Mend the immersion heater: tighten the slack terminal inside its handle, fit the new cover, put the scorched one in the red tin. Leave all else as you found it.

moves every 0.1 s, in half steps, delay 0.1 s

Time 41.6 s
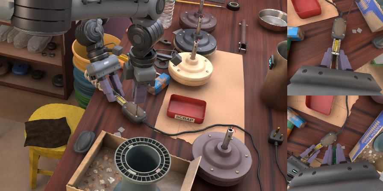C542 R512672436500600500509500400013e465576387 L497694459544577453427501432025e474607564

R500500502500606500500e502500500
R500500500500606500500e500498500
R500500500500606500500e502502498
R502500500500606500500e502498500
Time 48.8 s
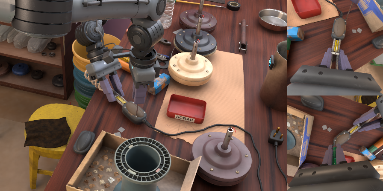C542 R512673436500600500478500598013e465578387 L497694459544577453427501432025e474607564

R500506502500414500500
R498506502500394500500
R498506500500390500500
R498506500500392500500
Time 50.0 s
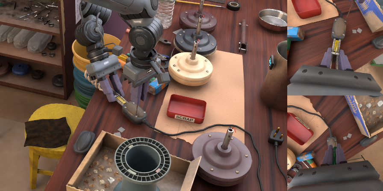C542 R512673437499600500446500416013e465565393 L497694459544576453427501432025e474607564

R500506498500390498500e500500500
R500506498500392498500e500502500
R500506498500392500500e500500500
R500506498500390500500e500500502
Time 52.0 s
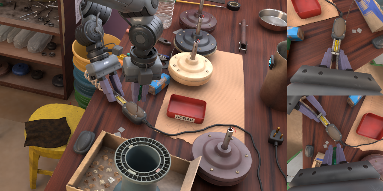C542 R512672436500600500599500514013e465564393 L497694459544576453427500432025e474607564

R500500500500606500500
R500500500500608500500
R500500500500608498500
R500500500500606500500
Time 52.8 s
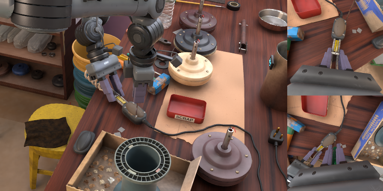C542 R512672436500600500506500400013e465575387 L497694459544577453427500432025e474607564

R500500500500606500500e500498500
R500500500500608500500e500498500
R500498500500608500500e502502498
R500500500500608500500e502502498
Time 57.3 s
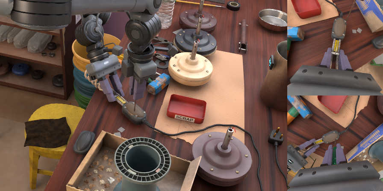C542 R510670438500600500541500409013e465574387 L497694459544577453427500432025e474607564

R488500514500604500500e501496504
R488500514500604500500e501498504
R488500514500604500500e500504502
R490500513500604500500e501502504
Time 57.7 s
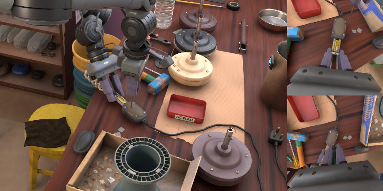C542 R507670442500600500454500411013e465573388 L497694459544576453427500432025e474607564

R490500513500604500500e501498506
R492498513500604500500e501500506
R491500511500604502500e501500506
R491500509500604502500e501498506
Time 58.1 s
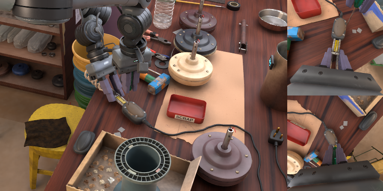C542 R505670445500600500404500471013e465573389 L497694459544576453427500432025e474607564

R495504507500604500500e501498504
R499508504500604500500e500510502
R498508500500604500500e500512498
R500508500500606500500e502506498
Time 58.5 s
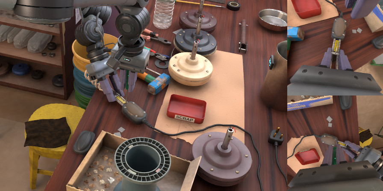C542 R504671446500600500408500540013e465574390 L497694459544576453427500432025e474607564

R500508500500604500500e500508500
R500506500500596500500e502514498
R502504498500560500500
R500502498500520500500
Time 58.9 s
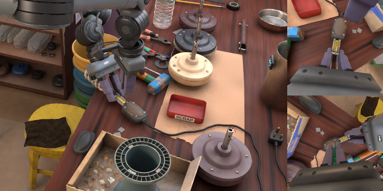C542 R504672446500600500468500595013e465577390 L497694459544576453427500432025e474607564

hold
R500500500500500500500
hold
hold
R500506500
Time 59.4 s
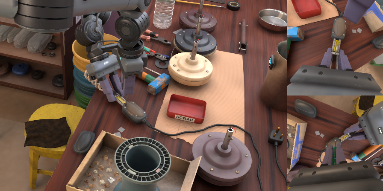C542 R504673446500600500472500596013e465577389 L497694459544576453427500432025e474607564

R498512500500492500500
R498508500500454500500
R498506502500414500500
R498506500500398500500e500474512
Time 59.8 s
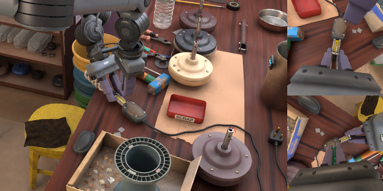C542 R504673446500600500450500587013e465576390 L497694459544577453427500432025e474607564

R498506500500392500500
R498506500500392500500e500470512
R498506500500392500500
R498506500500392500500e497466521
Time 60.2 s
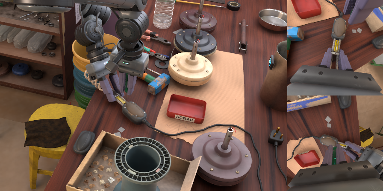C542 R504673446500600500403500524013e465570392 L497694459544576453427500432025e474607564

R498506500500392500500
R498506498500392498500e498480514
R498506498500392498500e499490508
R500506498500392500500e501500504
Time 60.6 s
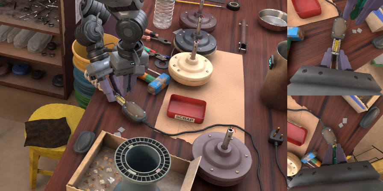C542 R504673446500600500422500437013e465563396 L497694459544577453427501432025e474607564

R500506498500392500500e501504504
R500506498500392498500e502508500
R500506498500392498500e500502502
R500506498500392500500e500502502
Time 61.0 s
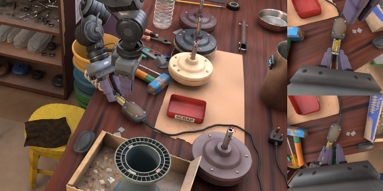C542 R504673446500600500493500400013e465563396 L497694459544577453427501432025e474607564

R500506498500392500500e500504502
R500506500500392498500e500502500
R500506500500392498500e500502502
R500506500500392500500e502506498
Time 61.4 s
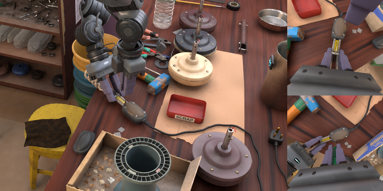C542 R504673446500600500568500426013e465562397 L497694459544577453427501432025e474607564

R502506500500392500500e502508498
R502506500502392500500e500502500
R500506500502392500500e500500498
R500506500502392498500e500500500
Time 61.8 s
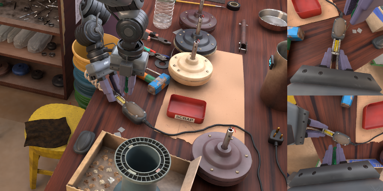C542 R504673446500600500600500499013e465562397 L497694459544577453427501432025e474607564

R500506500500400500500e501508496
R500506500500436500500
hold
hold
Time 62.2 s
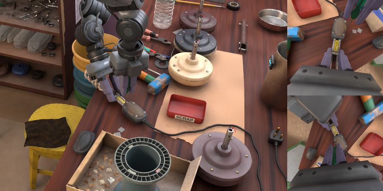C542 R504673446500600500589500545013e465563396 L497694459544577453427501432025e474607564

hold
R500500500
R500494500500506500500
R500494500500544500500
R500496500500584500500
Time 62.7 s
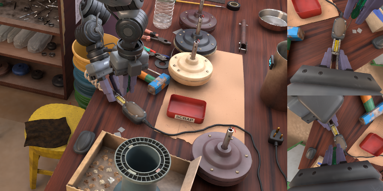C542 R504672446500600500592500539013e465563395 L497694459544576453427500432025e474607564

R500500500500602500500
R500500500500606500500
R500500500500606500500
R500500500500606500500
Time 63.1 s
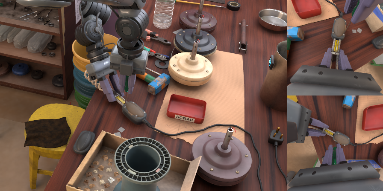C542 R504672446500600500596500473013e465569392 L497694459544577453427500432025e474607564

R500500500500606500500
R500500500500606500500e499518494 Le500500500
R500500500498604500500e502508500
R500500502498604500500e500500502 Le498502502
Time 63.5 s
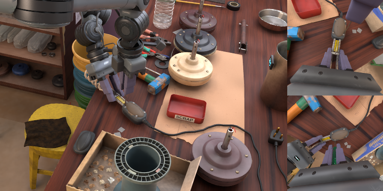C542 R504672446500600500537500407013e465575390 L497694459544577453427501432025e474607564

R500500502500606500500e502498500
R502500500500606500500e502500498
R502500500500606500500e502502498
R500498500500606500500e500500498
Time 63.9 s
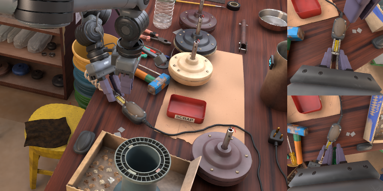C542 R504672446500600500468500405013e465575390 L497694459544577453427500432025e474607564

R500500500500606500500e502496498
R500502500500606500500e500500500 Le500502500
R500500500500606500500e500500502 Le500502500
R500498500500606500500e500498502 Le500500500
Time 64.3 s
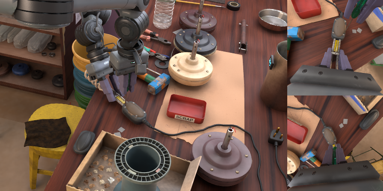C542 R504672446500600500405500469013e465575390 L497694459544577453427501432025e474607564

R502500500500606500500e500502500
R502500500500608500500e500502500
R500500500500606500500e500500500
R500500500500606500500e500502500
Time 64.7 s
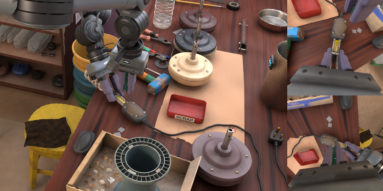C542 R504672446500600500408500539013e465575390 L497694459544577453427501432025e473607564

R500498500500606500500e500498502 Le500500500
R500502500500598502500e502498502
R500506500500560500500
R500512500500514500500
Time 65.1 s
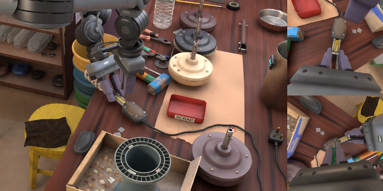C542 R504673446500600500468500595013e465576390 L497694459544577453427500432025e473607564

R500508500500458500500
R500506500500414500500
R500506500500396500500
R500506498500392500500
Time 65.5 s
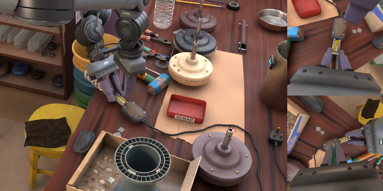C542 R504673446500600500434500575013e465572391 L497694459544577453427500432025e473607564

R500506498500390498500
R498506500500390498500
R500506500500392498500e498472516
R500506500500392500500
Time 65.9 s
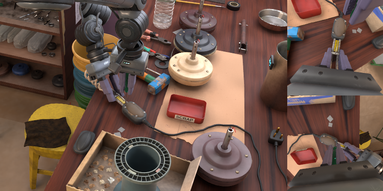C542 R504673446500600500400500503013e465566394 L497694459544577453427500432025e473607564

R500506498500390500500
R498506498500390498500e498486512
R498506498500390498500e500500500
R500506498500392498500e502508498
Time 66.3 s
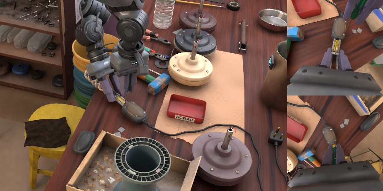C542 R504673446499600500429500429013e465563396 L497694459544577453427501432025e473608564

R500506498500392498500e500502502
R500506498500390498500e500502502
R500506500500390498500e500502502
R502506500500392500500e500502502
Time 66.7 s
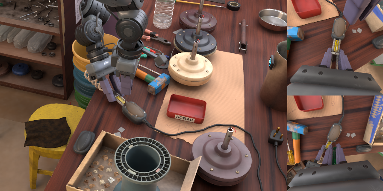C542 R504673446500600500503500400013e465563396 L497694459544577453427500432025e473608564

R502506500500392500500e502508498
R500506500502390498500e501506496
R500506500502390498500e500500500
R500506500500390500500e500504500
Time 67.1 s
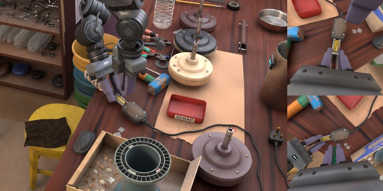C542 R504673446500600500575500434013e465562396 L497694459544577453427500432025e473607564

R500506500500392500500e500502502
R500506500502392500500e502506498
R500506500502390500500e501508496
R500506500500398500500
